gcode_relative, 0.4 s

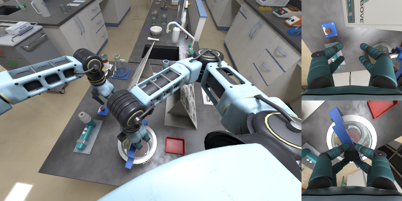R 267 -44 1099, 1 0 -100, -94 -35 -1, 8, tips 20 -12 129, 19 13 129, -19 10 128, -19 -11 129. L 489 5 1095, 0 0 -100, -71 -71 0, 38, tips 18 27 131, 19 -27 131, -19 -27 131, -19 27 131. Base. Camera 119 -33 1543, 52 -26 -82, -45 -89 0

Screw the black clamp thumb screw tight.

T1 G91 G1 X-0.3 Y-0.1 Z-11.0 A-0.1 B0.5 C-5.1 S0.0
T2 G91 G1 X-0.4 Y-0.2 Z0.2
